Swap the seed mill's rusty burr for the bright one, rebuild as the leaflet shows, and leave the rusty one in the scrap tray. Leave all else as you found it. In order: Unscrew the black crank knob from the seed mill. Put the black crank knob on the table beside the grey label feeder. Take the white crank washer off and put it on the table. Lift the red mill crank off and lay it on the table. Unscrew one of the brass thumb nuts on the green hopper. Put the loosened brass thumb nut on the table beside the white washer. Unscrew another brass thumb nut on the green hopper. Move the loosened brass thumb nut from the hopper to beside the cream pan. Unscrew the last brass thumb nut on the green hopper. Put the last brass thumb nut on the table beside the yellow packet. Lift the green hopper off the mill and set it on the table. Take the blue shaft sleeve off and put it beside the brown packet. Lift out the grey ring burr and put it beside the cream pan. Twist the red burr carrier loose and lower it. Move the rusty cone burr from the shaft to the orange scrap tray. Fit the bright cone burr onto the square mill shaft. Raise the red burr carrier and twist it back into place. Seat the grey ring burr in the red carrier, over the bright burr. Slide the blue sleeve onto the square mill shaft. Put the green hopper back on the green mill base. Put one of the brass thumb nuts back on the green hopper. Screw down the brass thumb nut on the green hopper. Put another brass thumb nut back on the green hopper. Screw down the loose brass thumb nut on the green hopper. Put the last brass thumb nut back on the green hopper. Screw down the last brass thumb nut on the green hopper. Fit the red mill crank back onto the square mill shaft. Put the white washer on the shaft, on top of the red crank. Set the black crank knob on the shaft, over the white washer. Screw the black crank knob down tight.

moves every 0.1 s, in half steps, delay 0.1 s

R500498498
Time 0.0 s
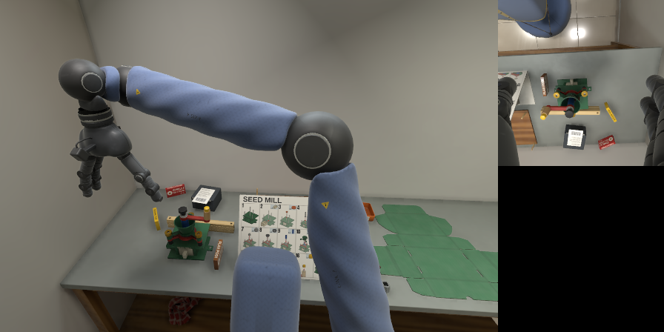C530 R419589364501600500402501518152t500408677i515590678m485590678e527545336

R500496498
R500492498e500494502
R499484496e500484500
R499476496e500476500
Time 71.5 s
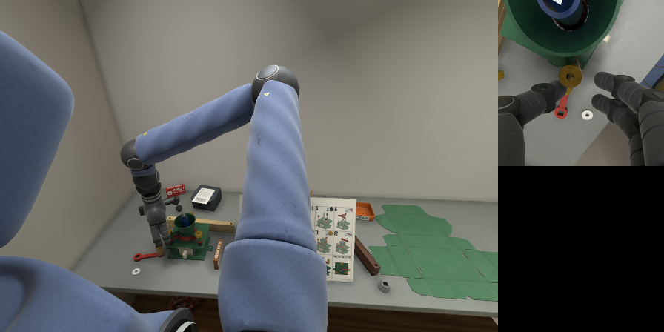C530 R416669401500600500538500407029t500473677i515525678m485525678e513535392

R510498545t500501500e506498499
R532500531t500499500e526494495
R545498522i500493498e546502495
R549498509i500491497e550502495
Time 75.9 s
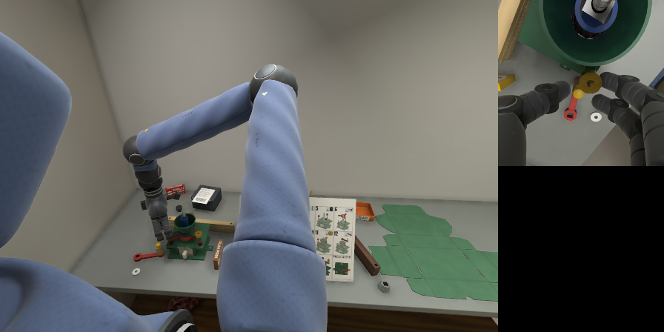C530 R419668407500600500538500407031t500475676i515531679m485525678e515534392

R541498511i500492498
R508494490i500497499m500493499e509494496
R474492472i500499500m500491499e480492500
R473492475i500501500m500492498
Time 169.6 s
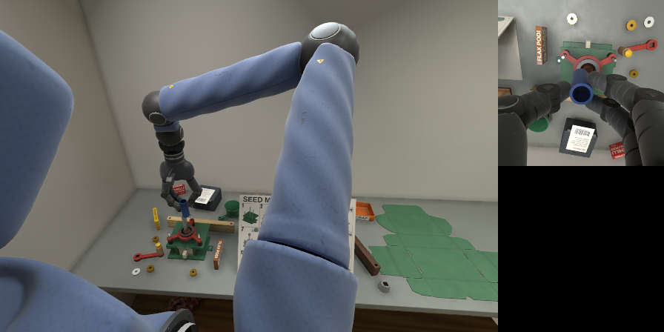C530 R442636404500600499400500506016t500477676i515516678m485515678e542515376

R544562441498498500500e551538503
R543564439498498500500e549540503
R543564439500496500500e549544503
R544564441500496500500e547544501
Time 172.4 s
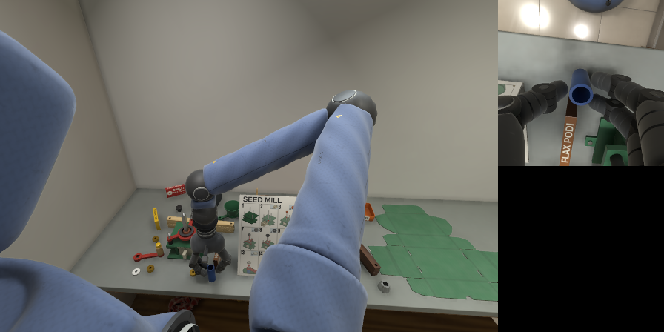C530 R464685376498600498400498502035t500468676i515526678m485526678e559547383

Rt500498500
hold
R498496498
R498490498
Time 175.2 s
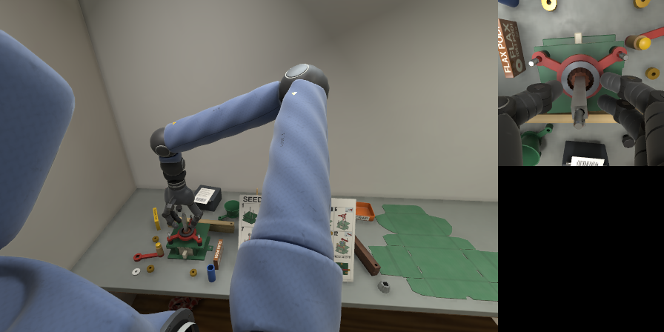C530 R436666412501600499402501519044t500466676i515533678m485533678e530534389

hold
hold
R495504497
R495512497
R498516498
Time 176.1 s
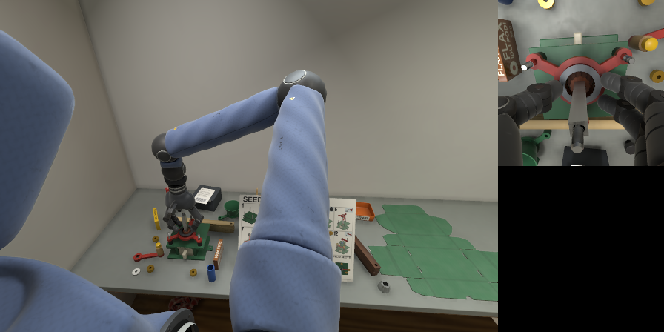C530 R435671412501600499402501519044t500466676i515533678m485533678e530537391

hold
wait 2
Rt500505500i500495500m500496500
hold
Rm500496500
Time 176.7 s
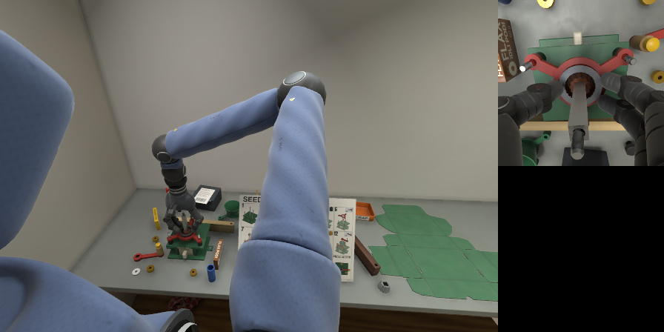C530 R435671412501600499402501519041t500468677i515531678m485531678e530538391

Rt500505500i500495500m500496500
Rt500505500i500495500m500496500
Rt500505500i500495500m500496500
Rt500505500i500500499m500501500
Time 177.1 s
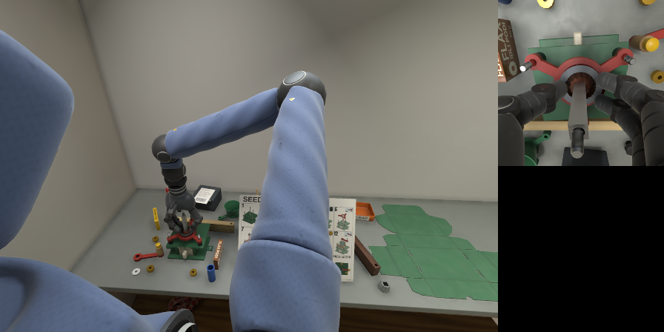C530 R435671412501600499402501519032t500473677i515527678m485528678e530537391

Rt500507498i500494498m500495499
Rt500522491i500482494m500483494
Rt500535482i500471489m500472489
R498498498t500539479i500467487m500468487
R498494498
R498484498
R497470496i500467486e502478491
R497454496
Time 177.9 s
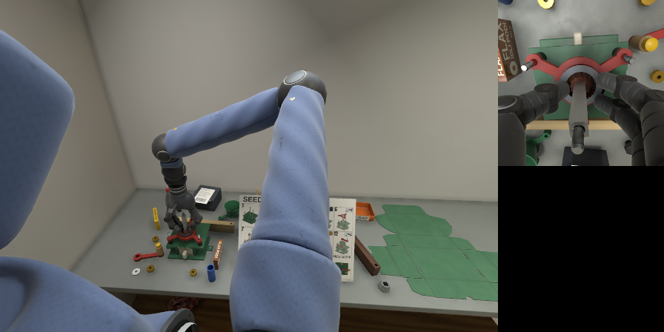C530 R435669412501600499402501519031t500474677i515528678m485528678e530535390

R498438498
R498426498
R498416498e510454478
R498418498e508452476
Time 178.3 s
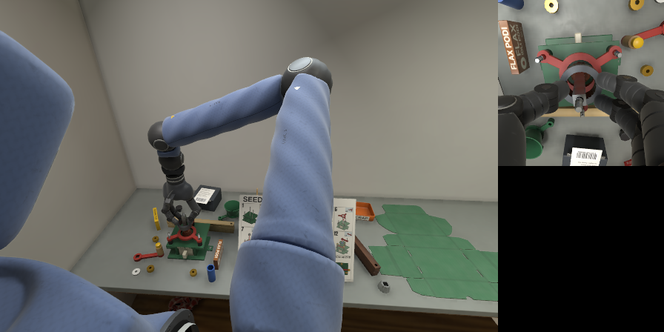C530 R435655412500600499402501519031t500474677i515528678m485528678e532525385

R498430498e504460479
R498448498e503472485
R498462498e502480489
R498476498
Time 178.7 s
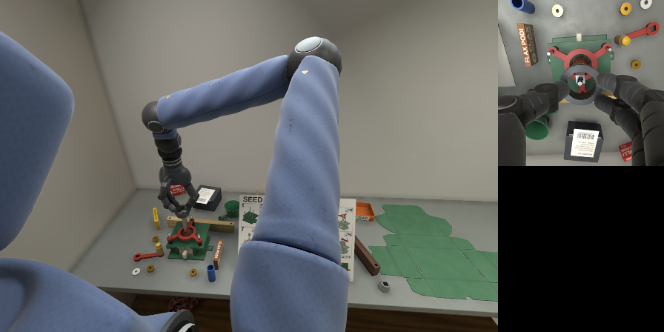C530 R435641412501600499402501519031t500474677i515528678m485528678e533518381

hold
hold
hold
hold
R492494487500498500500
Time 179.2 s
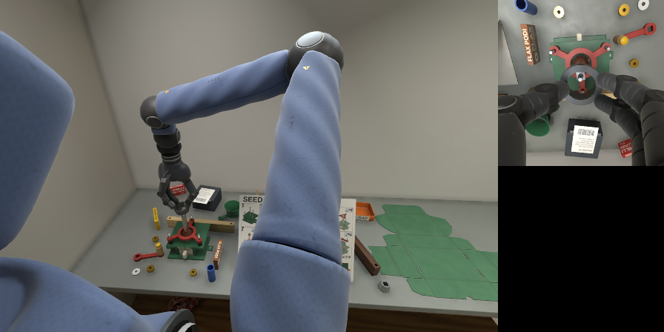C530 R435639412501600499402501519031t500474677i515528678m485528678e533517381

R487494474500494500500
R482498459500490500500
R476508450500486500500
R476534450500482500500e486516513
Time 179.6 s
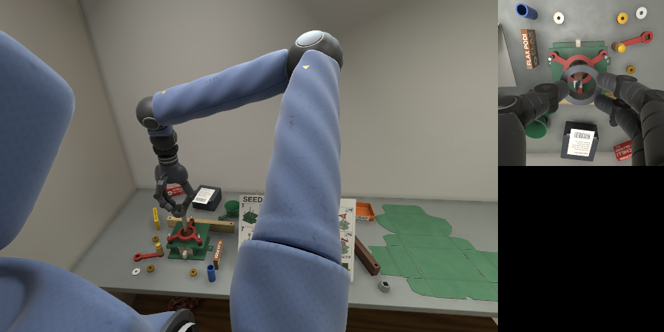C530 R433639405501600499401501513031t500474677i515528678m485528678e531517381

R480562457498482500500e484532521
R482582461498480500500e481548528
R483590463500478500500e477554531
R482596461500478500500e474560533
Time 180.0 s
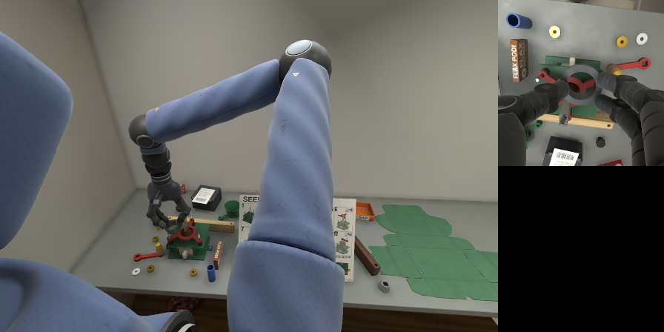C530 R429655396501600498400501498031t500474677i515528678m485528678e526526387

R483592463500480500500e475562531
R485590466500480500500e475562529
R489582472500482500500e476558525
R490568478500486500500e481550520
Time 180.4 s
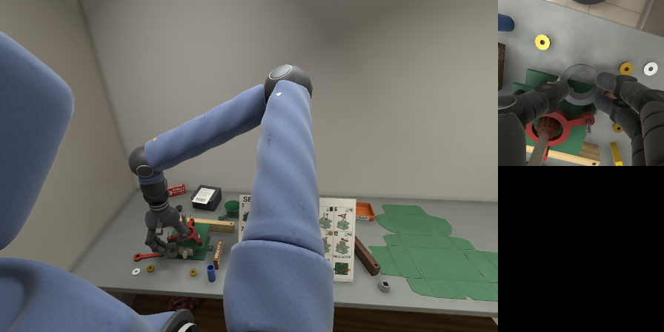C530 R426676388501600498402501482031t500474677i515528678m485528678e519539393

R493554485500490500500e488542514
R495538493e496532511
R497530496500498500500e498526509
R498520498500498500500e497514505
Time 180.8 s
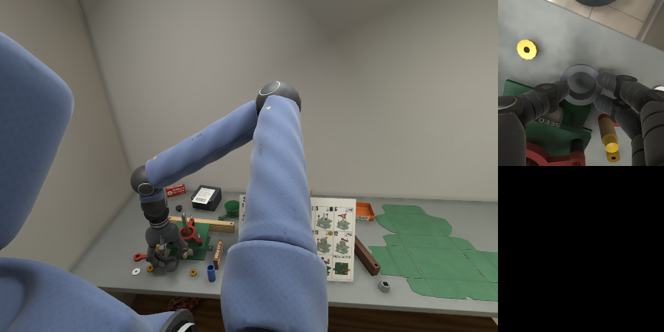C530 R425687386501600498403500476031t500474677i515528678m485528678e516546396

R497514496
R497508496
R500506498
hold
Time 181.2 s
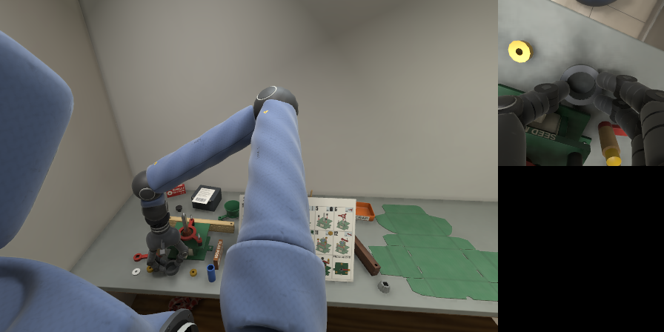C530 R425690386501600498403500475031t500474677i515528678m485528678e515547396

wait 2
R498504498t500535482i500470488m500471489
Rt500516493i500486495m500487495
Rt500493499i500506499m500505499
Rt500484500i500513500m500512500
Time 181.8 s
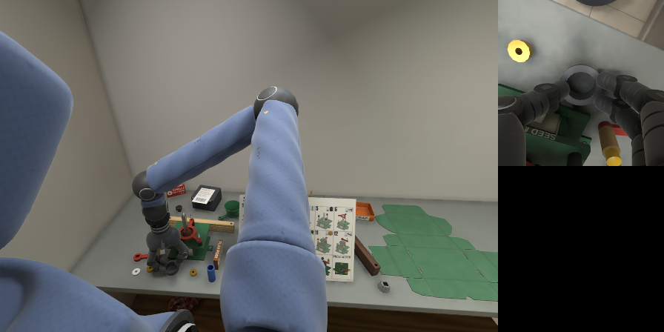C530 R425691386501600498403500475032t500474676i515528678m485528678e515548396

Rt500481500i500515500m500515500
Rt500481502i500511501m500511501
Rt500491501i500504500m500504500
Rt500500501
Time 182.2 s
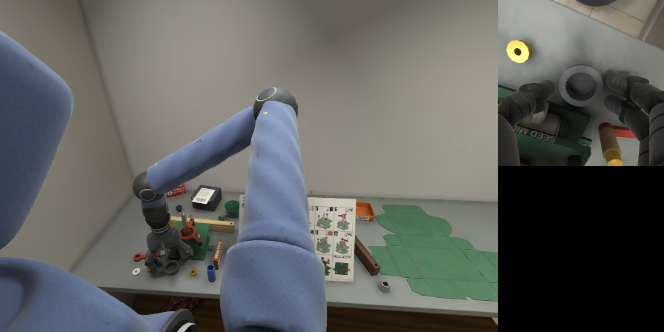C530 R425691386501600498403500476064t500454677i515541678m485541678e515548396

R498494498i500499500
R498488498t500504500
R500478500
R500466502500498500500
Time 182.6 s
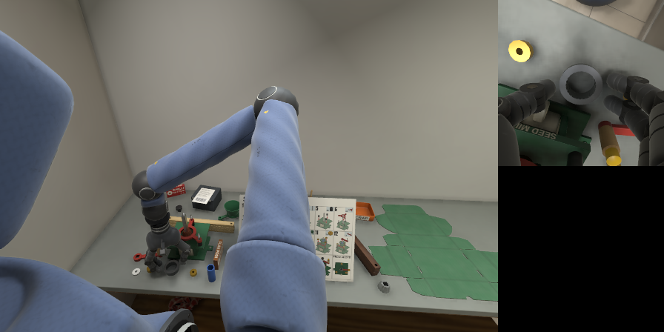C530 R425689386501600498403500476061t500458677i515541678m485541678e516546396

R501448508500496500500
R505428517500494500500e523448481
R509412525500492500500e528434474
R512402532500490500500e531432470
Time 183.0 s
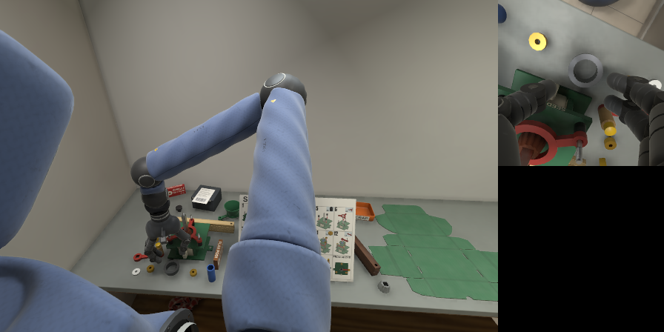C530 R427674390500600498404500471060t500458677i515540678m485541678e521535391

R513398536500490500500e530432466
R513396538500488500500
R514402540500488498500
R519412545502490498500
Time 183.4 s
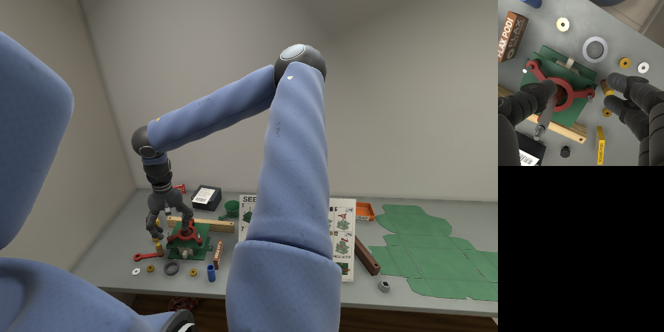C530 R430652398500600499407500463060t500458677i515540678m485541678e527520384

R518432552502490500500e518460474
R520464551500492500500e512480486
R516506544500494498500
R509544529
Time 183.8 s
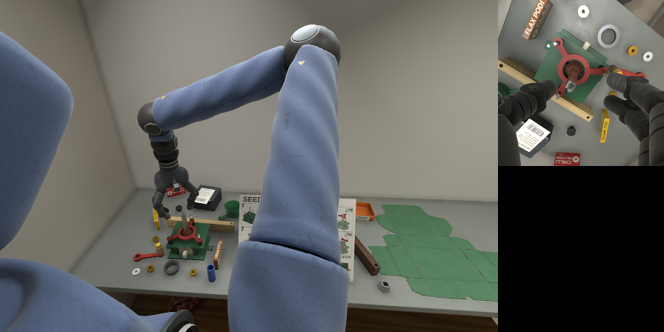C530 R435644409500600499410500457060t500458677i515540678m485541678e530515380

R503568514502498500500
R501580504e495552527
R500576498e493550526
R497560496e494542522
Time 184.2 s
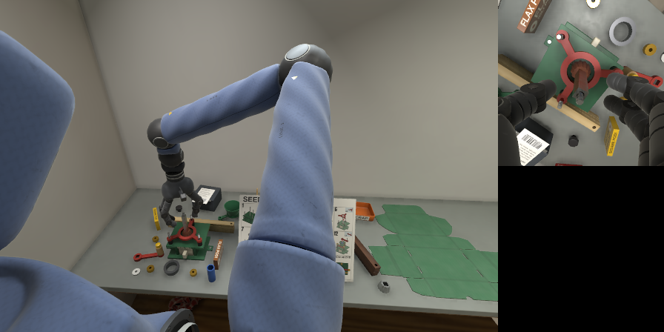C530 R435661412500600499410500456060t500458677i515540678m485541678e529525386

R497540496e494528513
R497526496
R498514498
hold
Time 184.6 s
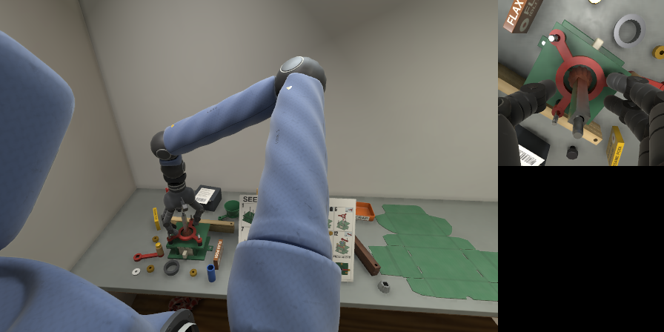C530 R435668412500600499410500456060t500458677i515540678m485541678e528530388

hold
hold
R498504498
R498512498
R498518498
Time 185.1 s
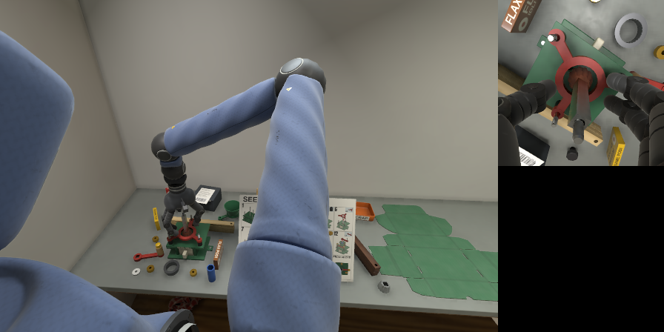C530 R435669412500600499410500456060t500458677i515540678m485541678e528531388

R498518498
R498512498
R498508498
R498504498
